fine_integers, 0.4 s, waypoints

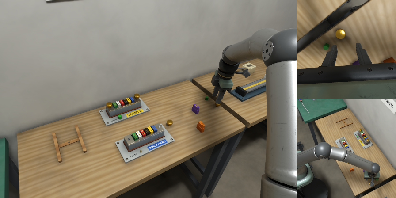R 535 -344 67, 1 2 -100, -88 48 0, 44. Camera 83 303 632, 66 -40 -64, -49 -87 3
53475,-34449,6680,-15864,26865,229,4381

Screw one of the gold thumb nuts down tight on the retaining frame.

53623,-37053,5480,-15732,27199,35,4381
